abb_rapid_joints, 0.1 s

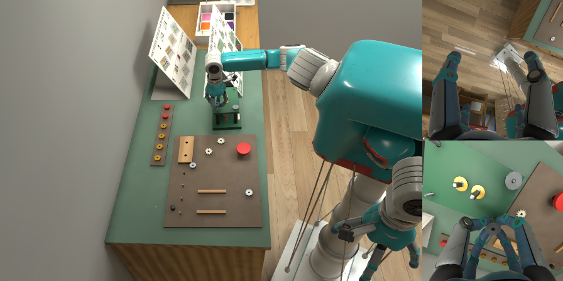R joints -54 24 59 99 58 -89 -69, -115 -657 142, -1 0 -100, 99 15 -1, 19, tips 0 -16 123, 17 0 123, 0 17 123, -16 0 123. L joints 106 25 -65 79 -74 102 -11, 418 -7 507, 0 0 -100, 0 -100 0, 126, tips 0 73 123, 73 0 123, 0 -73 123, -73 0 123. Torso joints 663. Base. Camera 782 -120 1165, -53 -35 -77, -48 87 -6
T_ROB_R: MoveAbsJ [-54.4,24.3,58.6,98.6,57.9,-89.4,-68.6], vmax, fine, tool0;
T_ROB_R: g_MoveTo 19.5;
T_ROB_R: Set_thumb [0.0,-15.6,123.2];
T_ROB_R: Set_index [17.1,0.0,123.1];
T_ROB_R: Set_middle [0.0,17.3,123.4];
T_ROB_R: Set_ring [-16.0,0.0,123.0];
T_ROB_L: MoveAbsJ [105.7,25.2,-65.1,79.2,-74.3,102.0,-10.9], vmax, fine, tool0;
T_ROB_L: g_MoveTo 126.1;
T_ROB_L: Set_thumb [0.0,72.7,123.1];
T_ROB_L: Set_index [72.8,0.0,123.1];
T_ROB_L: Set_middle [0.0,-72.8,123.1];
T_ROB_L: Set_ring [-72.8,0.0,123.1];
Set_torso [663.2];
Set_base [0.0,0.0,0.0];

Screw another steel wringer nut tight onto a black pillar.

T_ROB_R: MoveAbsJ [-54.1,24.1,58.2,97.8,57.6,-88.7,-69.0], vmax, fine, tool0;
T_ROB_R: g_MoveTo 5.0;
T_ROB_R: Set_thumb [0.0,-2.2,116.4];
T_ROB_R: Set_index [-1.2,0.0,113.4];
T_ROB_R: Set_middle [1.0,-1.7,113.4];
T_ROB_R: Set_ring [0.7,0.0,114.2];
Set_base [-0.1,-0.1,0.0];
